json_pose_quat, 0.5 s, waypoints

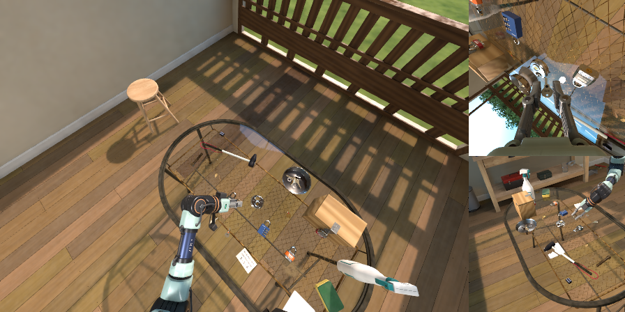R 288 121 93, 62 -24 -74, -45 66 -60, 21. Base. Camera 231 50 842, 21 34 -92, 85 -53 0
{"arm": {"position": [0.288, 0.121, 0.093], "rotation": [0.264, -0.333, 0.872, -0.241], "gripper": 0.021}, "base": [0.000, 0.000, 0.000]}

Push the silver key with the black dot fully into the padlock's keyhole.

{"arm": {"position": [0.327, 0.100, 0.089], "rotation": [0.276, 0.014, 0.945, -0.173], "gripper": 0.020}}
